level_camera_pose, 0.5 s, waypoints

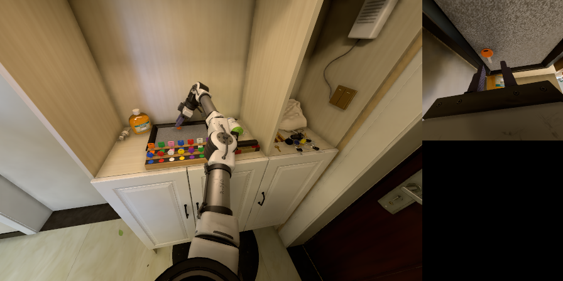R -186 407 685, -61 80 -1, 11 7 -99, 34. Base. Head -12 38. Camera 459, 0 61 79, 100 0 0
R453602421439580499511507401034 B500500500 E500500

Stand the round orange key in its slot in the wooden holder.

R453603423435576498503500400034
